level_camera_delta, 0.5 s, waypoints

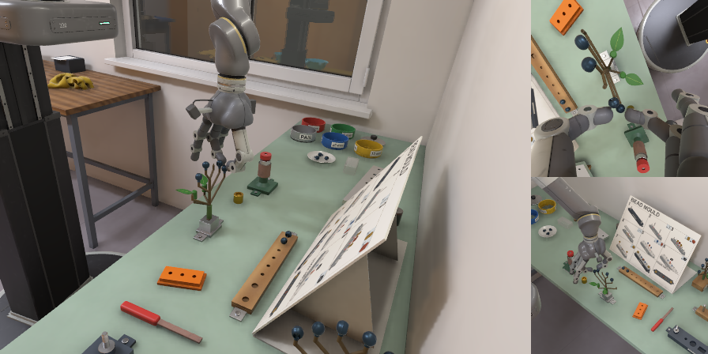R -59 355 724, -2 100 -4, -61 2 79, 17, tips 0 -22 157, 30 94 176, 0 18 160, -30 96 175. Camera 494, 4 46 89, 100 -9 0

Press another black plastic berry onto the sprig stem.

R578509477500500500502t500499500i500529482m500501500r500528483
